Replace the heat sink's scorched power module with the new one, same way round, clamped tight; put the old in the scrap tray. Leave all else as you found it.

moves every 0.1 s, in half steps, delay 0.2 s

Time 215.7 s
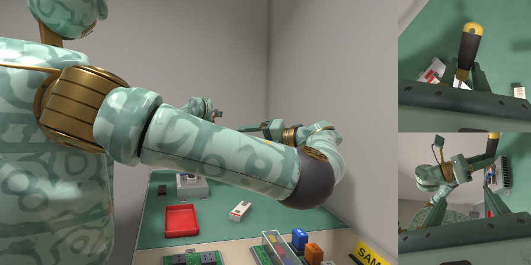C511 R534545430422517560538589524068e538536335 L515567462533588535544519412030e435546469

R502510499499496498500 L494468450517576506500
R501510497499498498494 L493470449517574506500e490496511
R502510496499498498500 L495472452516570504500e492498507
R502508496499498498500 L495476456514562503500e497496507
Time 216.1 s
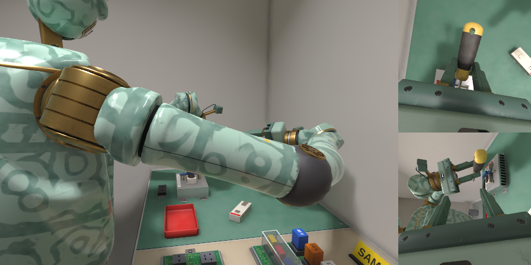C511 R535547429420518558538589524054e538536337 L514561453546585526495531405030e432545473

R499504498499498498500 L495482468511544503500
R500504500 L496488481507528503500
L497492490503514501500
R499500498500500500497 L498496497
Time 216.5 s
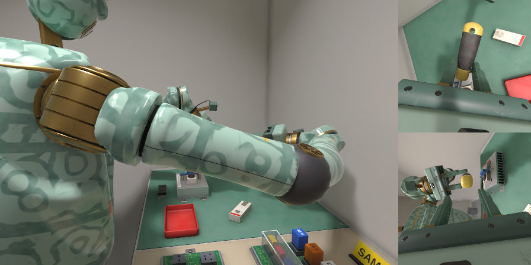C511 R535549429420519557539589524054e538536338 L513557445552584514459539418030e431544474

R497498499500500500497 L499498498500500500500
hold
hold
L498500501
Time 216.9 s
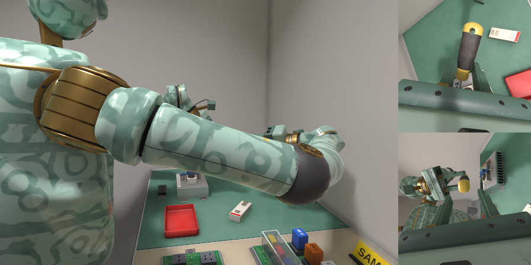C511 R535549429420519557539589524051e538536338 L513556444553584512455540420030e431544474

hold
hold
hold
R490502506
R478504513
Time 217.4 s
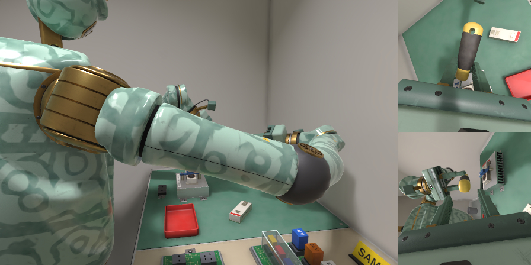C511 R535549429420519557539589524051e538536338 L512557444552584512455540420030e431544474

R459506525498498501500
R444508535
R436512541
R434512542
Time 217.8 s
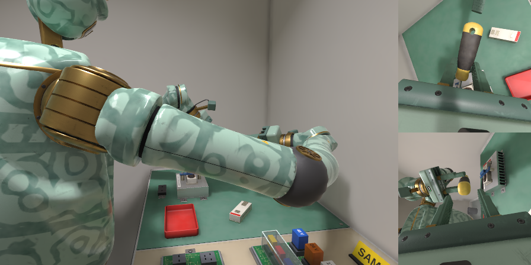C511 R529550433419519556538589524051e537539340 L512557444552584512455540420030e431544474

R444510535
R458508527
R475506517
R485502509
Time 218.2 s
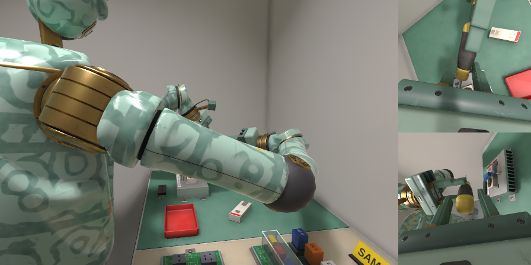C511 R516553442419519556538589524051e535543343 L512557444552584512455540420030e431544474

R492500502
hold
hold
R500500500500500500460
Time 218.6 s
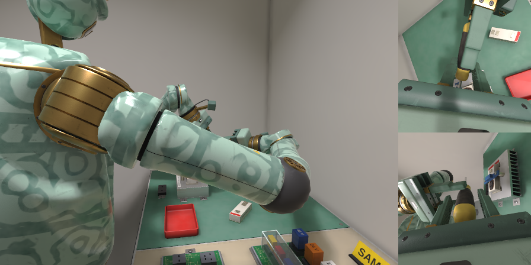C511 R514554444419519556538589524051e534543344 L512557444552584512455540420030e431544474

R500500500500500500460
R499498498500500500466
hold
hold
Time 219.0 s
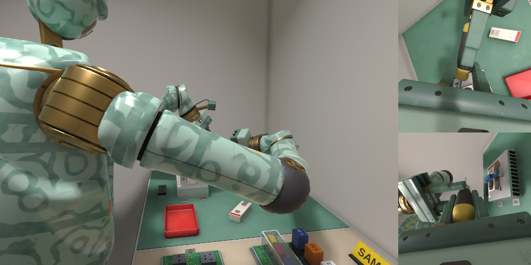C511 R514554444419519556538589524029e534543344 L512557444552584512455540420030e431544474

hold
L500500500500500500540
hold
hold
hold
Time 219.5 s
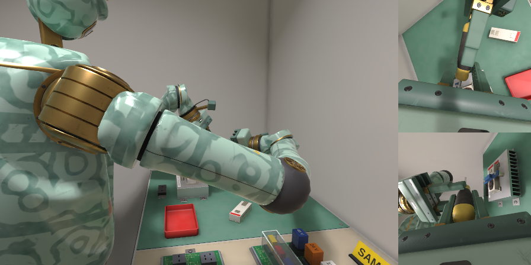C511 R514554444419519556538589524029e534543344 L513557444552584512455540420070e431544474

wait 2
L495492499
L488480495
R498498501496500500500 L475466494
R497498502491502501500 L461450493
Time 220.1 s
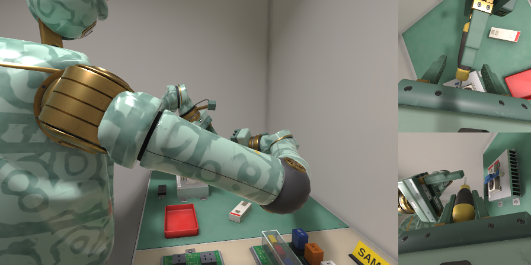C511 R514554444419519556538589524029e535543344 L511555444553584512455540420070e431543475

R492494507474508504500 L451448496496498498500
R488490512453514507500 L448462503491496493500
R485486518429522510500 L451484511488494491500e454514525
R481482523412532513500 L453510519482492490500
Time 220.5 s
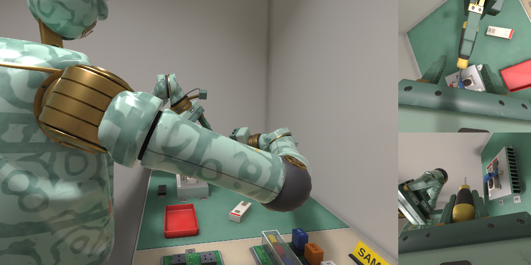C511 R513553445421526556536593509029e536540345 L504546443554583512457539419070e428536482

R479482524403542513500 L456524524481490488500
R479482524403550513500 L457526526480490486500
R480480526407558511500 L458524523482492485500
R479478524411564507500 L458526523483492487500e417556493
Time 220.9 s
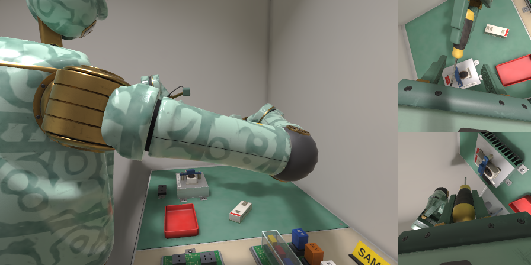C511 R509549451434557549516574435029e539524352 L493549448562579504467530411070e413547484

R481478523416570503500 L459526525483492487500e414554488
R483478522421578500500 L459526525482492485500e410546486
R483478522428582496500 L459524525482492485500e407540481
R483476522435586492500 L459524525481492488500e406532475
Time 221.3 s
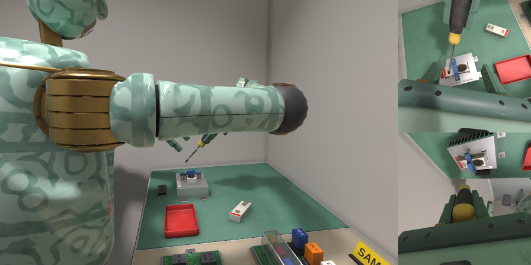C511 R505546455450579537476528407029e536507364 L485554453569573498474522406070e394558482

R483474522439592487500 L459524525481490488500e404526471
R483474522446596483500 L459524525482490485500e403520467
R484478521455594480500 L460524524483492487500e409516464
R485482518463588478500 L464522521484492489500e417510463
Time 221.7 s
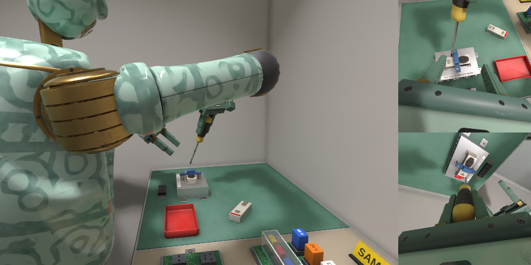C511 R502540460476595520421493439029e524490380 L476559459576565493483510402070e373564476

R488496514472572480500 L470518516487494489500e435504469
R491512508482550485500 L479512512490496492500e454502478
R496522505490530492500 L488506507e476502487
R500522500 Le491500493
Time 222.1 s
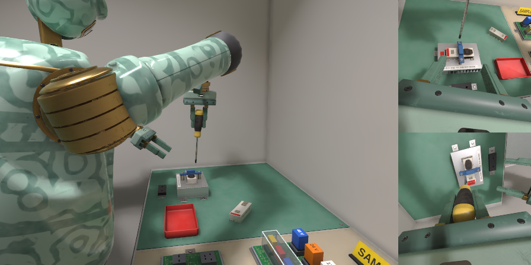C511 R499538464498600504400498496029e510485391 L468564464582557491488500401070e358565470

R499516498
R499506498500500500500
L500500500
hold
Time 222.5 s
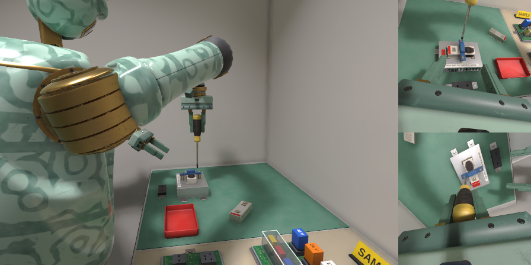C511 R499543464500600501400500505029e509486392 L467564464582556491489500401070e357565469

hold
R506514499500496500500
R510526501500484500500
R504520502499446498500
